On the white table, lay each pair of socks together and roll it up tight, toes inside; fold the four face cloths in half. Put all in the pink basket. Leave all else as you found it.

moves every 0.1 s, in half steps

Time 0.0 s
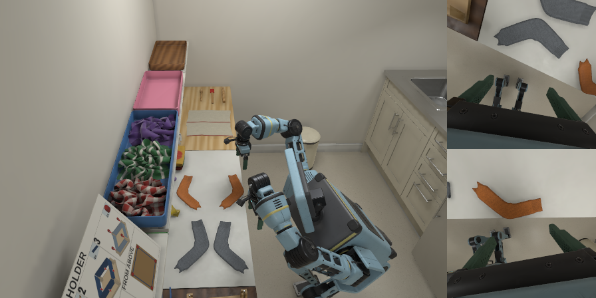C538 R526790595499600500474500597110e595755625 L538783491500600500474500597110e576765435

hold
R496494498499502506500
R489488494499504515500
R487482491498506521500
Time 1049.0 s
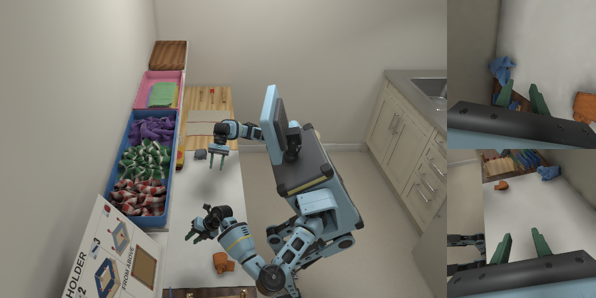C538 R492786572487564424401488507042e542790666 L465798469437578497578563504034e546778413

R508518502473488490500 L464534483500500504500
R506518501473490490500 L463534485500500504500
R507518499473490490500 L462534482499500506500
R509518500473490490503 L465532481501500507500
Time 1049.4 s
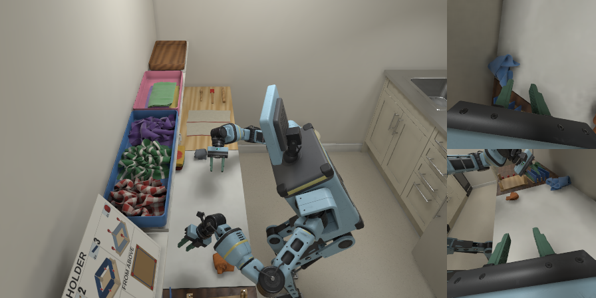C538 R493790573498548412400496500047e548797666 L457806465435576497576565504034e546782414

R506514501479492493500 L472526485
R504510502487494495500 L481518490501500503500
R502506501492496498500 L491510495499500502500
hold
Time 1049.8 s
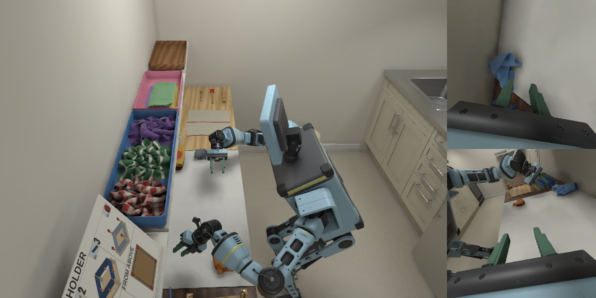C538 R494792573504537407400500495050e551802665 L452810463433574497574567504034e546784414

hold
hold
L497502501496504500500
L494506503488510501500
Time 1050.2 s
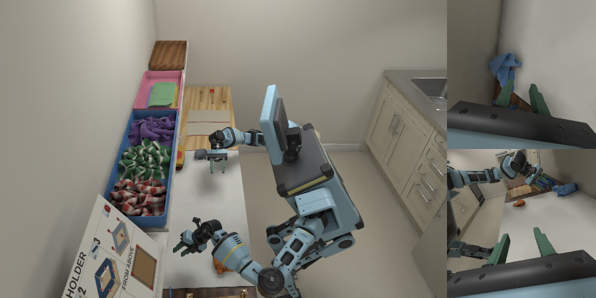C538 R494792573504537407400500495050e551802665 L452810463433574497574567502034e546784414

L493510505481514501500
L493510505477516501500
L493512505477518501500
L490512506477518501497e490492506
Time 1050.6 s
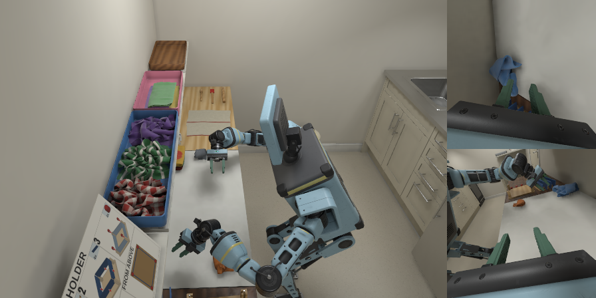C538 R494792573504537407400500495050e551802665 L450812464432573493573566482034e544783416

L490512506474518502500
L492510507474518502500
L492512507477518501500
L490512506477518501500
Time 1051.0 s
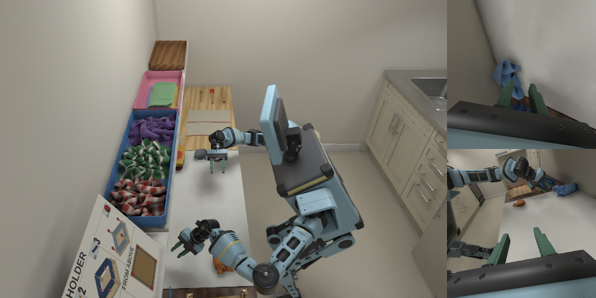C538 R494792573504537407400500495050e551802665 L448815465430571489568561461031e542782418

L491512504475520500500
L492512507475520500497
L492512507477518501500
L490514506477518501500
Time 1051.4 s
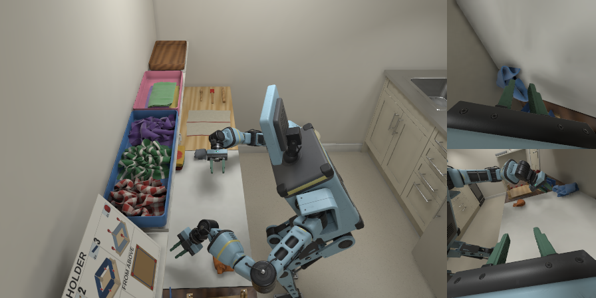C538 R494792573504537407400500495050e551802665 L446817467428568486561552441028e540782419

L489514503475516500500
L488514505473514499500
L488516505473514499500
L487518502473514499497
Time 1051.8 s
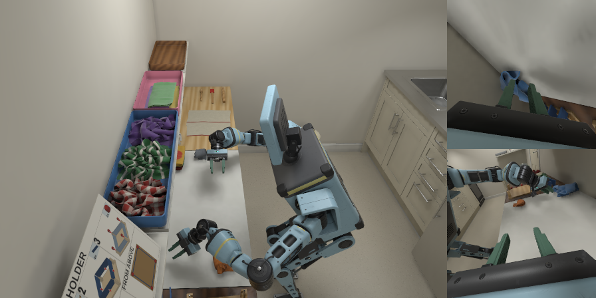C538 R494792573504537407400500495050e551802665 L444821468427566481554538425028e537782422

L489520503473514499497
L488518505471514498500
L486518504471514498500
L488518505473514499500
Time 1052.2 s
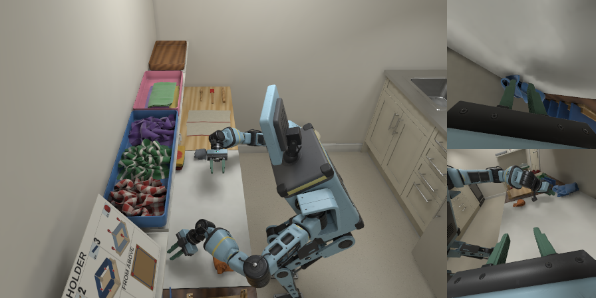C538 R494792573504537407400500495050e551802665 L441825469426562476546520413025e534783426

L489518503473514499500
L488516505473514499500e487494516
L489512503480512499500
L492508502487508500500
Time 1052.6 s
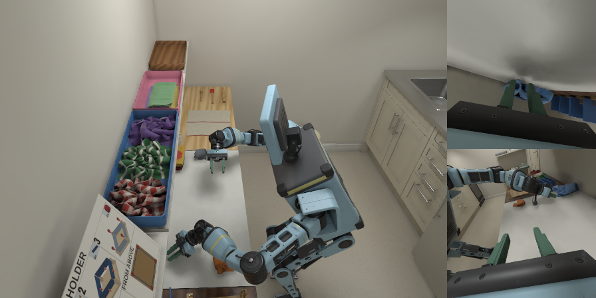C538 R494792573504537407400500495050e551802665 L438828469424558472537503407025e532782429

L497506501
hold
L500500500500500500500
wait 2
L496502498
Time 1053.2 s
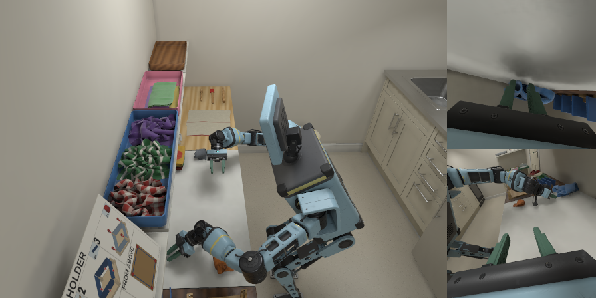C538 R494792573504537407400500495050e551802665 L438829470423557471535500406025e531782429

L489504494
L484506491
L481506490
L480506491
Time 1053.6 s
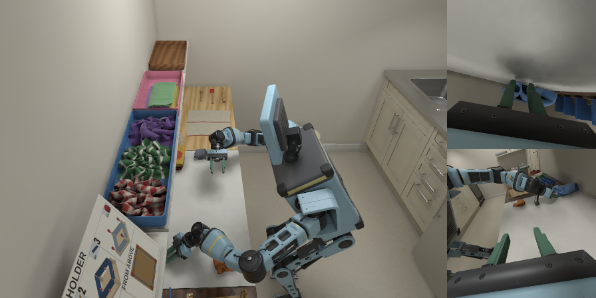C538 R494792573504537407400500495050e551802665 L434830468423557471535500406025e531783430

L480506491
L477504492
L477502492
L477500492
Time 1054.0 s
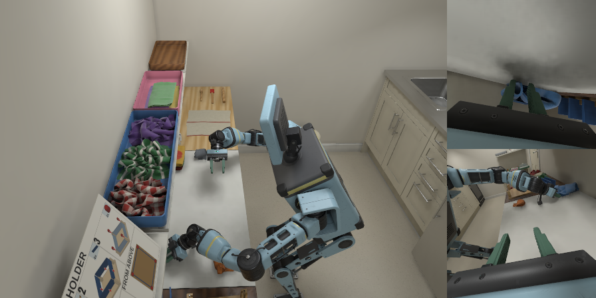C538 R494792573504537407400500495050e551802665 L429831466423558471535500406025e529783433

L480500491
L483500493
L487500495
hold
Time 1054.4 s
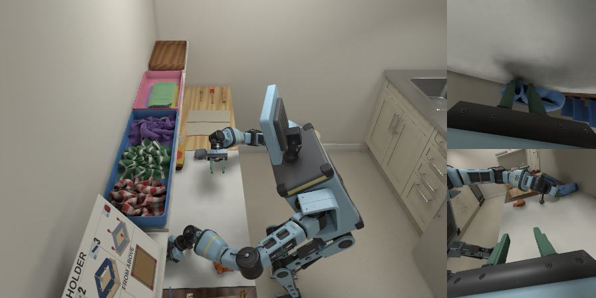C538 R494792573504537407400500495050e551802665 L426831464423558471535500406025e528783434

hold
hold
L500500500498500499496
hold
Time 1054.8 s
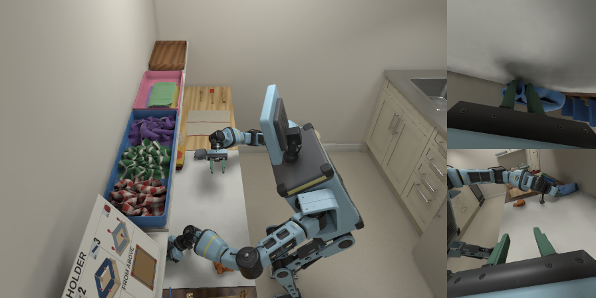C538 R494792573504537407400500495050e551802665 L426831464424558471535500406021e528783435

L500500500500500500500
hold
L500500500500500500496
hold
L500500500500500500496
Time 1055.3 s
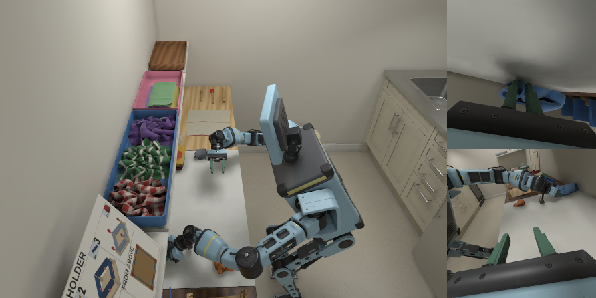C538 R494792573504537407400500495050e551802665 L426831464424558471535500406017e528783435

hold
hold
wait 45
L500500500500500500497
L500500500500500500497
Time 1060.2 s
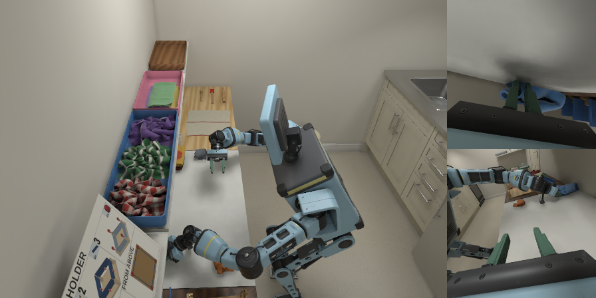C538 R494792573504537407400500495050e551802665 L426831464424558471535500406009e528783435

L500500500500500500497
L500500500500500500497
hold
L500500500500500500504
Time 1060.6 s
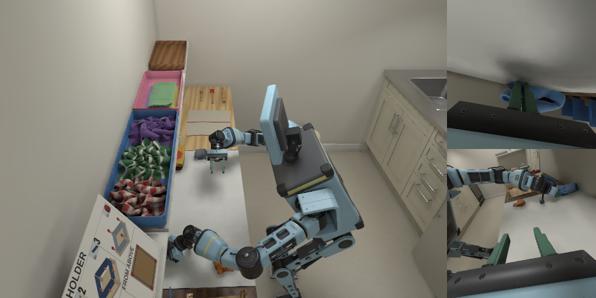C538 R494792573504537407400500495050e551802665 L426831464424558471535500406005e528783435

L500500500500500500497
L500500500500500500497
hold
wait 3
L504488505501502498506
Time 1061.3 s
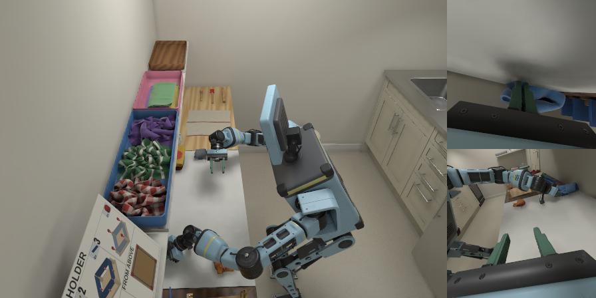C538 R494792573504537407400500495050e551802665 L426831464424558471535500406003e528783435

R501500503 L510476510502504496500
R503500504 L517464514503506495500
R502500505 L523458517501506494500
R502498505498500499500 L527456521502506492500
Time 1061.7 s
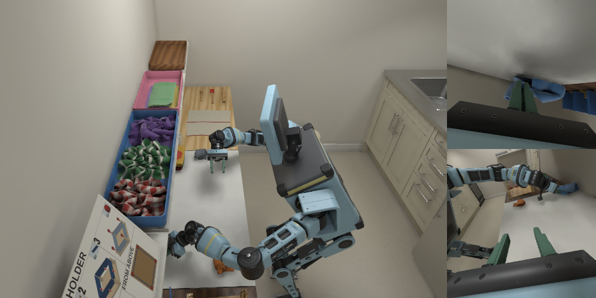C538 R495792573504537407400500495050e551802666 L429824467424561475531500405003e529779431

R503498506 L530458525504506493500
R503500506 L535462528504506493500
L538464527504504493500
R503502504 L538466527502504492500
